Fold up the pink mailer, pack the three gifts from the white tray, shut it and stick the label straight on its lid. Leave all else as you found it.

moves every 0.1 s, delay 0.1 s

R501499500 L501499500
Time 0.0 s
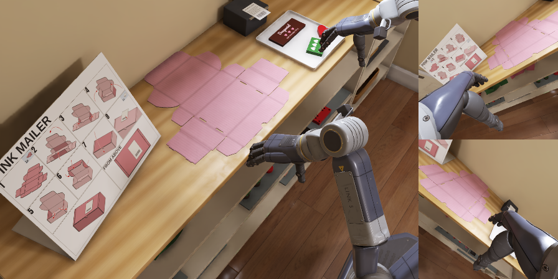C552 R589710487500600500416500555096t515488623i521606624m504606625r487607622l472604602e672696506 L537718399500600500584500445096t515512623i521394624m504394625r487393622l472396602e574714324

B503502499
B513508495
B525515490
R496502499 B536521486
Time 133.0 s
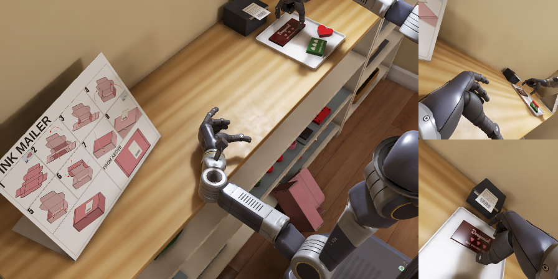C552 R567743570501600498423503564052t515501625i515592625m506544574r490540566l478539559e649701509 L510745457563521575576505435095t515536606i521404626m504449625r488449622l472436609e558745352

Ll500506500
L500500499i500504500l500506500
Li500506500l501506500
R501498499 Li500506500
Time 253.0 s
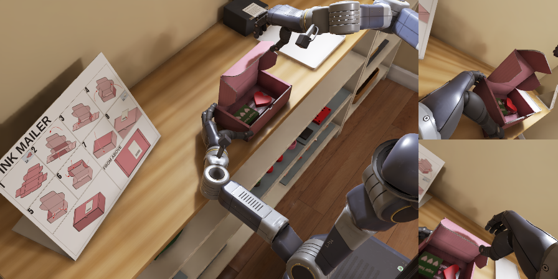C552 R534695484472593523429463560038t515520625i521573625m504573625r488574621l472576609e619689507 L513745459565522573574506433096t515522618i521386619m504388622r488390620l471394601e555745350

R497502503498500498500
R491505508494500492500e495495499
R486508512491500488500e490493497
R485508513490500488500e487494495
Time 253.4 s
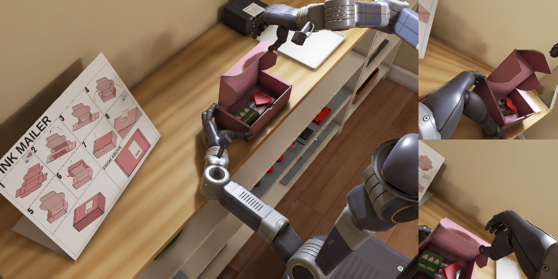C552 R532696487479596518426473562038t515520625i521573625m504573625r488574621l472576609e617687506 L513745459565522573574506433096t515522618i521386619m504388622r488390620l471394601e555745350

R486508512489499488500e486494494
R486509512489499488500e486492494
R489511511490500489500e486495493
R493513506492500490500e489498494
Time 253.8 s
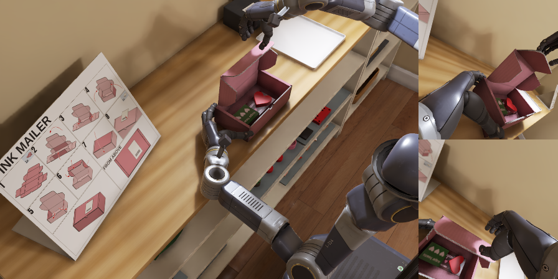C552 R525701492498600501423498563038t515520625i521573625m504573625r488574621l472576609e611685503 L513745459565522573574506433096t515522618i521386619m504388622r488390620l471394601e555745350

R499515501495500493500
R505516497497500496500
R509517494499500499500
R511516492501500502500
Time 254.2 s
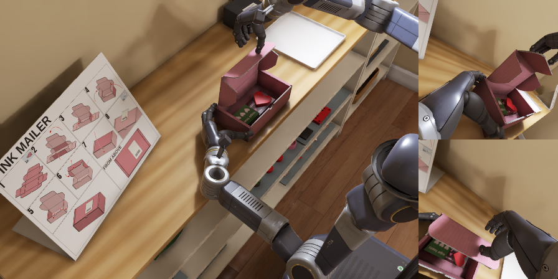C552 R526708491508599493423510563038t515520625i521573625m504573625r488574621l472576609e610687503 L513745459565522573574506433096t515522618i521386619m504388622r488390620l471394601e555745350

R512514491503500504500
R512513490504500504500t499501499
R513513490504500504500
R513514490504500504500
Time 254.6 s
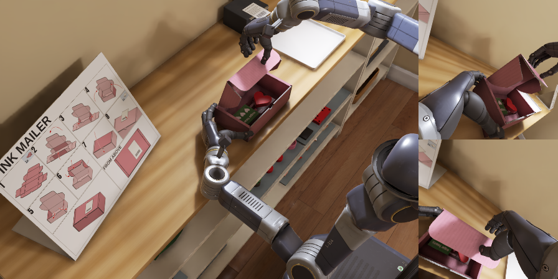C552 R530714488503600498423504563037t515521624i521573625m504573625r488574621l472576609e615694504 L513745459565522573574506433096t515522618i521386619m504388622r488390620l471394601e555745350

R513515491504500505500t500499500
R512515491504500505500
R512515491505501507500 Lt499492502i501507503r500507502
R512515491508500510500i500499500e518515501
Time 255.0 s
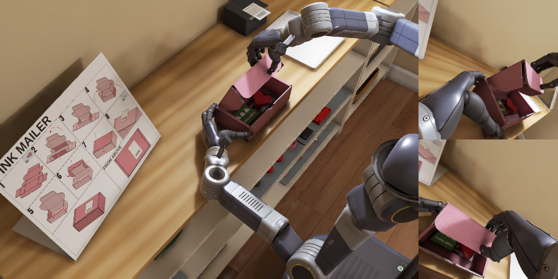C552 R535719484495600504423494563038t515520624i521574625m504574625r488574621l472576609e621700504 L513745459565522573574506433096t515522618i521386619m504388622r488390620l471394601e555745350

R510511492508500509500e516511502
R506506496504500505500m500499500r500497500l500498500
R502503499t501507499i500495499m500497499r500494500l500495500
Rt501508499l500495500
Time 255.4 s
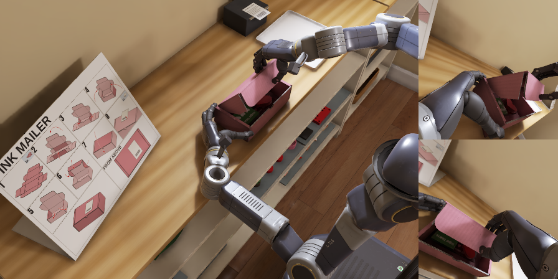C552 R538723482485598512424481562041t515518624i521574625m504574625r488573621l472575609e625703504 L513745459565522573574506433096t515522618i521385619m504388622r487390620l471394601e555745350

Rr500499500
Ri500497500r500499500
hold
R503504498502500503500
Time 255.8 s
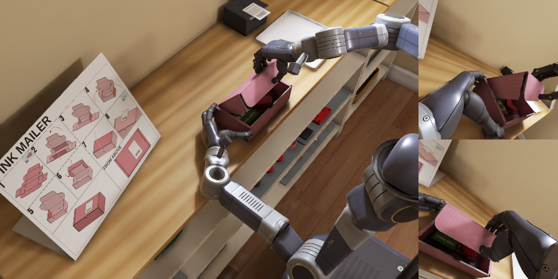C552 R538723482485598512424481562039t515520624i521573625m504574625r487572622l473571609e625703504 L513745459565522573574506433096t515522618i521385619m504388622r487390620l471394601e555745350

R506509496507501508500
R508512495509501511500
R508514495510500512500m500499500
R508515495510500512500e517515497
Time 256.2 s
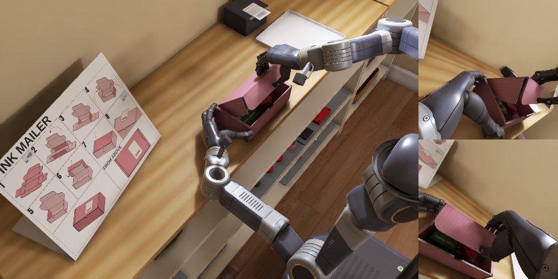C552 R539726480473594522428465560038t515520624i521573625m504573625r487571622l473571609e631709503 L513745459565522573574506433096t515522618i521385619m504388621r487390620l471394601e555745350

R508515495510501513500e516513496
R507515495510501513500
R507515495510500512500
R506512495
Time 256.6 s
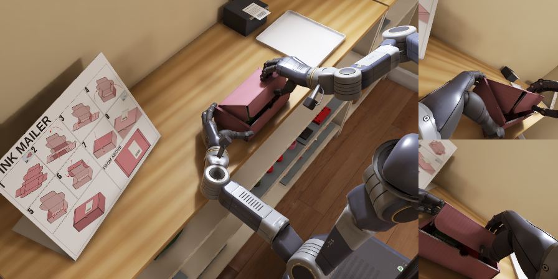C552 R542732479457583536437444553038t515520624i521573625m504573625r487571622l473571609e637715501 L513745459565522573574506433096t515522618i521385619m504388621r487390620l471394601e555745350

R504506494497500496500r500498499
R503502494490500489500
R504501494488500487500t500504500
R505504494489500486500t499500500i500498499m500499500e491496502
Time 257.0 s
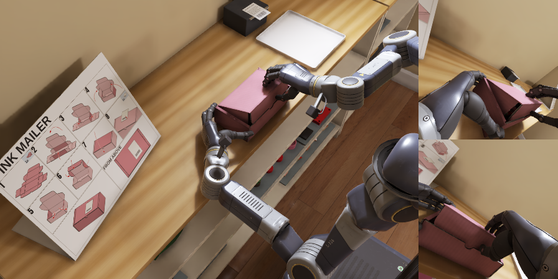C552 R544734477463588531433452556034t515524623i521573625m504574625r487571621l473571609e636716500 L513745459565522573574506433096t515522618i522385619m504388622r487390620l471394601e555745350

R506509494490499487500t500495501i499500500m500499500r500504501l500505500
R506513495492500490500i500501500
R504515497494500494500m500498500
R503513498497500497500t500499500m500497500r500501500
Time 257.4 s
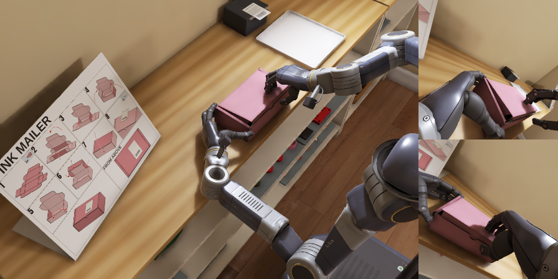C552 R546739474478596518426472561039t515521624i521573625m504576626r487574622l473575609e634716500 L513745459565522573574506433096t515522618i522385619m504388622r487390620l471394601e555745350

R502507499m501496500
R501503499m501495500
hold
Rm500494499
hold
Rm500494499
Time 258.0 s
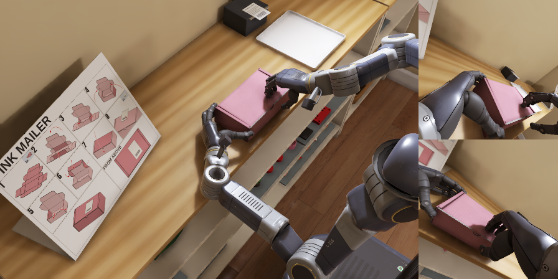C552 R546741474479596517426473562039t515520624i521573625m504575625r487574622l473575609e635716500 L513745459565522573574506433096t515522618i522385619m504388622r487390620l471394601e555745350

R502498499m500493499 Lt500496502i500504502m500502501r500504501
R504489498 Lt499500500i500500501m500500501r500500501
R508479505501500501500e502491507 Lt497501499i500499499m500498499r500498499l500498499
R514473517502500503500m500503501e516488510 Lt501502498i500498498m500497497r500497498l500497498
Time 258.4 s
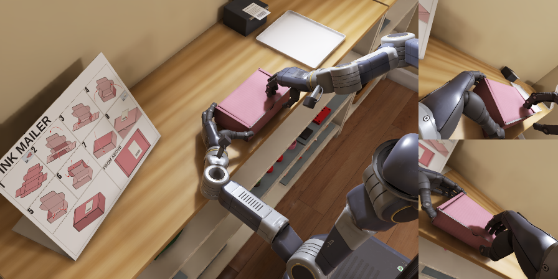C552 R548736474479596517426473561036t515520624i521573625m504569624r487574622l473575609e635715501 L513745459565522573574506433096t515523617i522383619m504387622r487388620l471393601e555745350

R518472525503501504500m500504501e527489511 Lt503504498i500497497m500496497r500497497l500496497
R520472528504501504500e531489509 Lt501507496i500493494m500491494r500493495l499489491
R523478531504500504500t500504500i500496500m500495500r500494500l500496500e542492506 L497498494t499508493i500491493m500489492r500489492
R528488537504501504500m500495500e557497500 L490495484t499505495l500492493
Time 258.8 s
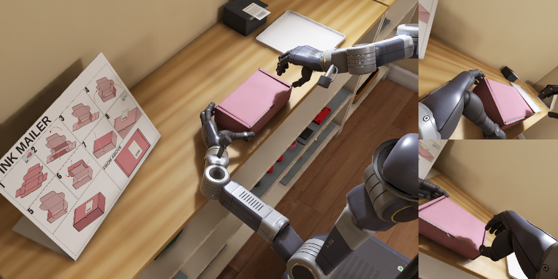C552 R556725487473594522428465560036t515521624i521573625m504571625r487573622l473575609e649710505 L512745458565522573574505433096t516531612i522377613m504378615r487380614l471383592e555745349

R532495540504501505500t500504500i500495500m500495500r500494500l500496500e566498491 L486490479498501503500m500495496r500492494l500495494
R534496540504501505500t500504500i500495500m500497500r500496500l500495500e567496484 L488486479495502507500
R534496541504501504500e563494478 L492485482493503510500
R532496542504501504500t500501500i500499500l500498500e557493474 L496485487491503512500
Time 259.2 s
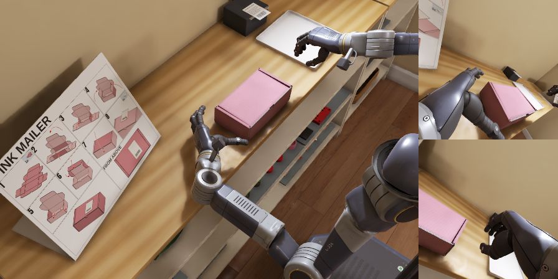C552 R570723505468590528431457559025t515526624i521566625m504566625r487566622l473568609e678709498 L507740449564533570572508431096t516533610i522373610m504373611r487373608l471380590e551743346

R525497544505502505500t500510498i500495499m500497499e544493476 L499485490490503514500
R514498547505502506500t500503500i500498500m500499500 L501485492490503514500
R500498548506502507500t501510498i500494499m500497499 L500484492491503513500
R486499547506502507500t500496501i500502500m500502500 L500485493491504513500
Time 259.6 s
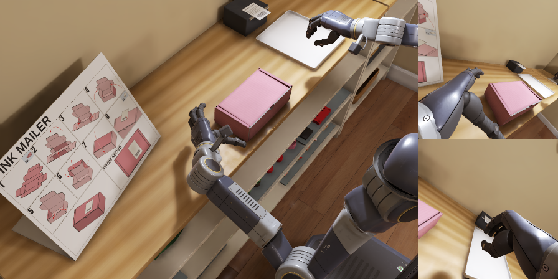C552 R576722526461585536437447557016t516532623i521562625m504564625r487566622l473568609e691707490 L507735445558555560567511426096t516533610i522373610m504373611r487373608l471380590e545739342

R476500544506501507500 L500485493491504514500t500493505i499509507m500508506r500509507l501509508
R472500543507501507500i500504501m500502501e473515510 L501485492491503514500t500488508i499513509m500511509r500513509l501512510
R472500542507502508500e469516509 L502484492491503514500i500514509m500511508r500513509l500512510
R472500542507502508500 L502484492490503513500t500493504i500513508m500512508r500513508l500510507
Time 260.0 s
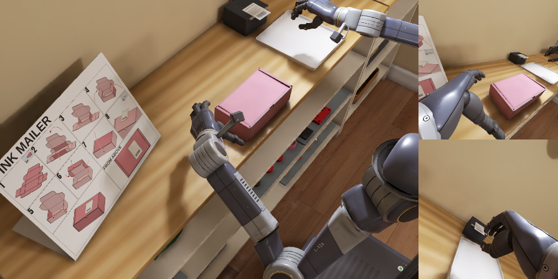C552 R565722546453577544444436553022t515528624i521566625m504566625r487566622l473568609e680713495 L506729442546574549560514421096t515523617i521385619m504383619r487384617l472394601e537733340

R478500532505502506500 L501488495491506512500t500503499i500504503m500505503r500505503l500505503
R489500514 L500493501492510511500t499504498i500506503m500505503r500506503l500504502
L500496505492512510500t500501499i500506502m500505502r500506501l500504502
L500497505492512510500t500497501r500505501l500505502
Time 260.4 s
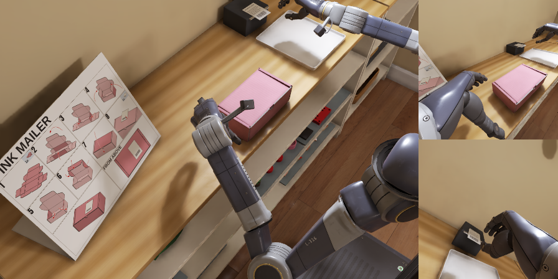C552 R559722555450572548448431551022t515528624i521566626m504565626r487566622l473568609e673716496 L506726441538587532547512412096t515524616i521394624m504391624r487394621l473402606e527725341

L500498505492513510500t500496502i500503501m500505501r500506500l500505502
L501498506493513510500i500503501m500504501r500505500l500505502
L501498506493512510500t500500501i500508501m500506501r500505500l499506501e482478511
L500498506492512510500t500501499m500505500r500506500l499504500
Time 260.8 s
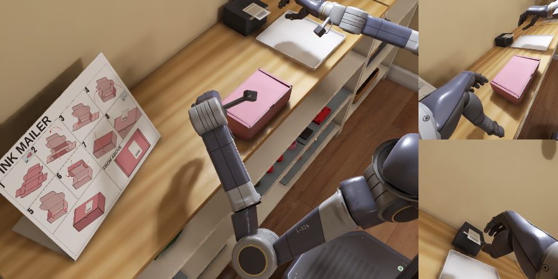C552 R559722555450572548449431551022t515528624i521566626m504565626r487566622l473568609e673717496 L505726443528595515527507404096t515521618i521400625m504398626r487401621l473412609e519716345

L500498505492512510500t500503498i500505500m500504500r500506500l500503500
L501498505492512510500t500509494i500504500m500504500r500506500l500499499
L501499505492513510500t500509495i500504500m500505500r500506500l499497498
L501499505492513510500i500504500m500505500r500506500l499496498
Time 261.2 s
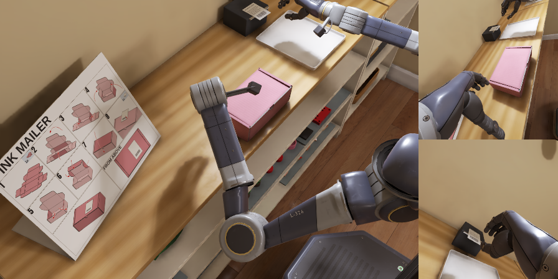C552 R559722555450572548449431551022t515528624i521566626m504565626r487566622l473568609e673717496 L505725445514599498508497400096t515528613i521407626m504404625r487408621l474418611e514707352

L501498505493512509500i500504500m500505500r500506500l499492498
L500498505493512509500t500501499i500504500m500505500r500505500
L500499504494510508500i500504500m500505500r500505500
L501499501i500504500m500505500r500505500
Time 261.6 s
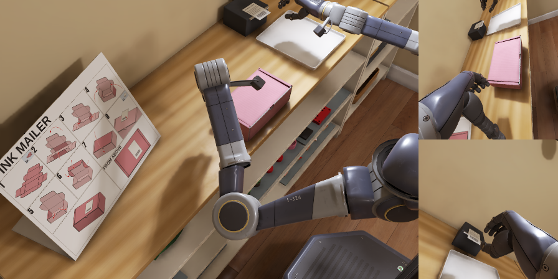C552 R559722555450572548449431551022t515528624i521566626m504565626r487566622l473568609e673717496 L504725447500599486491486401096t515531612i521412626m504410625r487415621l473410609e511700358

Li500504500m500505500r500505500
Li500504500m500505500r500505500
Li500505500m500505500r500505500
Li500505500m500505500r500505500
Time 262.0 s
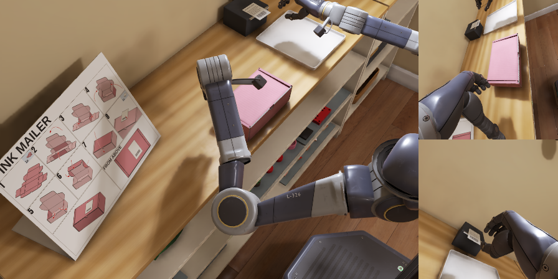C552 R559722555450572548449431551022t515528624i521566626m504565626r487566622l473568609e673717496 L504725447499599486491486401096t515531612i521418626m504416625r487422621l472410609e510700359

Li500505500m500505500r500505500
Li500505500m500505500r500505500
Li500505500m500505500r500505500
Li500505500m500505500r500505500
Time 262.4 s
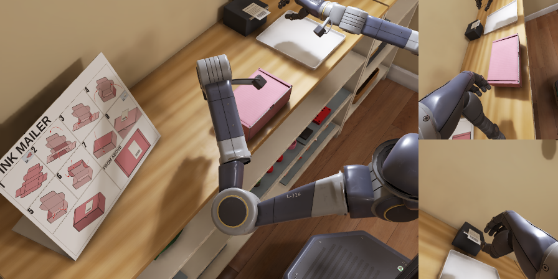C552 R559722555450572548449431551022t515528624i521566626m504565626r487566622l473568609e673717496 L504725447499599486491486401093t515531612i521424626m504423625r487428621l472410609e510700359

Li500506500m500505500r500505500
Li500506500m500505500r500505500
Li500506500m500505500r500505500
Li500506500m500505500r500505500
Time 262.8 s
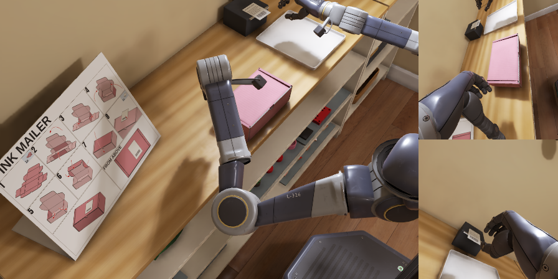C552 R559722555450572548449431551022t515528624i521566626m504565626r487566622l473568609e673717496 L504725447499599486491486401086t515531612i521432626m504429625r488435621l472410609e511700359

Li500506500m500505500r500505500
Li500506500m500505500r500505500
Li500506500m500505500r500505500
Li500506500m500505500r500505500
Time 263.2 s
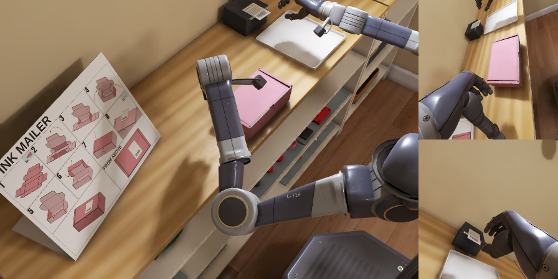C552 R559722555450572548449431551022t515528624i521566626m504565626r487566622l473568609e673717496 L504725447499599486491486401079t515531612i521439626m504435626r488441622l472410609e511700359

Li500506500m500505500r500505500
Li500506500m500506500r500505500
Li500507500m500506500r500505500
Lm500506500
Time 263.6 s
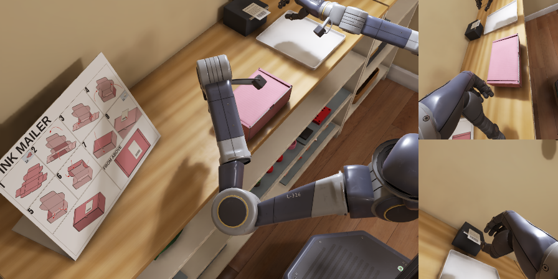C552 R559722555450572548449431551022t515528624i521566626m504565626r487566622l473568609e673717496 L504725447499599486491486401072t515531612i521446626m504443626r488447622l472410609e511700359

Lm500506500
Lt500499500i500502499m500501499
Lt500495503i500504498m500501498
Li501500500m500502500l500504500
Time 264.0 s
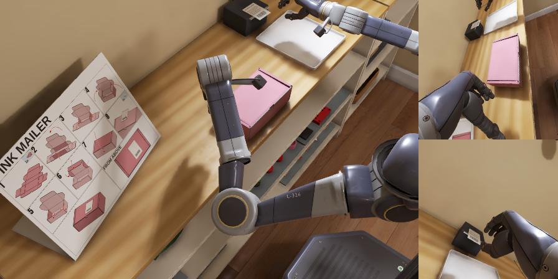C552 R559722555450572548449431551022t515528624i521566626m504565626r487566622l473568609e673717496 L504725447499599486491486401066t515530612i521451625m504447625r488449622l472410609e510700359

Lt500497502i500498501
Li500498501l500504500
Lt500499501l500505500
Lt500498502l500505500
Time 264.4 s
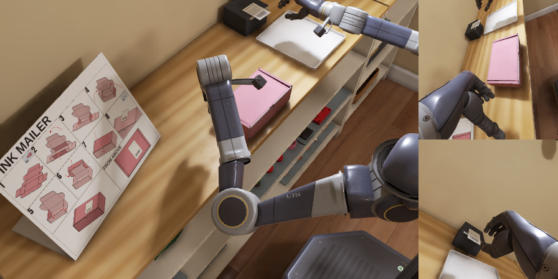C552 R559722555450572548449431551022t515528624i521566626m504565626r487566622l473568609e673717496 L504725447499599486491486401062t515526615i521450626m504449625r488449622l472416609e510700359

Lt500496503l500505500
Lt500496502l500505500
Lt500496502l500505500
Lt500496502l500505500
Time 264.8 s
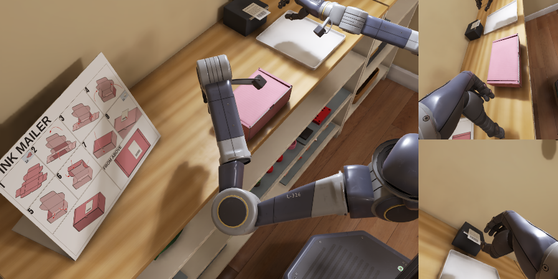C552 R559722555450572548449431551022t515528624i521566626m504565626r487566622l473568609e673717496 L504725447499599486491486401057t515521618i521450626m504449625r488449622l472423609e510700359

Ll500505500
Ll500505500
Ll500505500
Ll500505500
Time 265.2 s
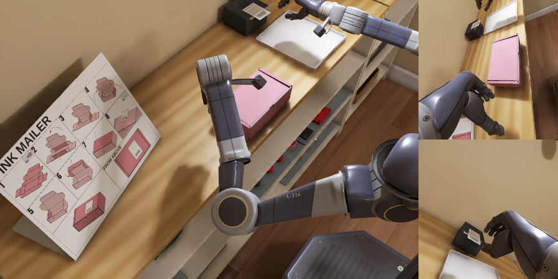C552 R559722555450572548449431551022t515528624i521566626m504565626r487566622l473568609e673717496 L504725447499599486491486401054t515519620i521450626m504449625r488449622l472430609e510700359

Ll500505500
Lt500500499i500503499m500501499l501511500
Lt500494501i499506497m500503498l501514500
Lt500501500i500499500m499500500l501505500
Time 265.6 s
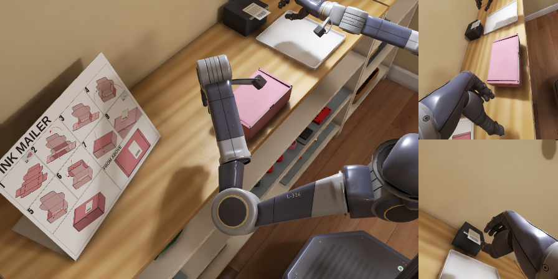C552 R559722555450572548449431551022t515528624i521566626m504565626r487566622l473568609e673717496 L504725447499599486491486401051t515517619i521453624m504450624r488449622l472441610e510700359

Lt500503499m500499501l500506500
Lm500499501
Lt500503498
hold
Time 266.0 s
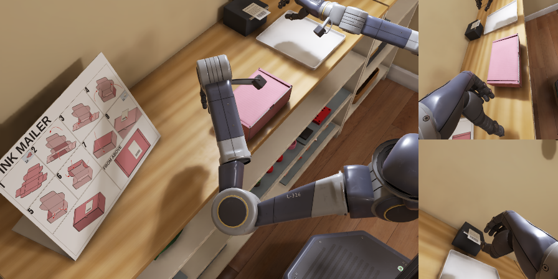C552 R559722555450572548449431551022t515528624i521566626m504565626r487566622l473568609e673717496 L504725447499599486491486401057t515521618i521450625m504450625r488449622l472447610e510700359

Lt500502499
Lt500502498i500502499m500501499
Lt500497501i500505498m500503499
Lt500490504i499508497m500504498
Lt500489504i499507497
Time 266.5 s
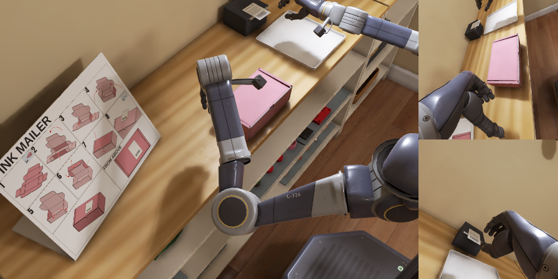C552 R559722555450572548449431551022t515528624i521566626m504565626r487566622l473568609e673717496 L504725447499599486491486401050t515518619i521455623m504452624r488449622l472447610e510700359

Lt500492503
Lt500496501
hold
Lt500499500
hold
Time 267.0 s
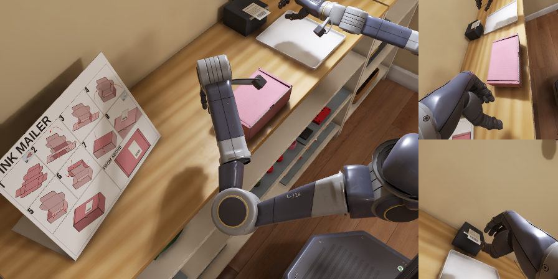C552 R559722555450572548449431551022t515528624i521566626m504565626r487566622l473568609e673717496 L504725447499599486491486401038t515509621i520459621m504454623r488449622l472447610e510700359

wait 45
R495511507506500506500
R490522514511500511500
R490526512509500509500
R493519508507500507500
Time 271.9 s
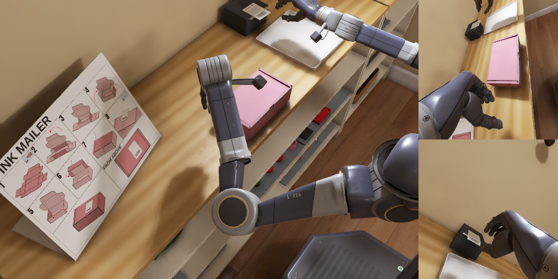C552 R556728560444562554456422544022t515528624i521566626m504565626r487566622l473568609e664733484 L504725447499599486491486401038t515509621i520459621m504454623r488449622l472447610e511700359

R495514507506500506500
R495514506506500506500
R493515509505500505500
R490516512504500504500
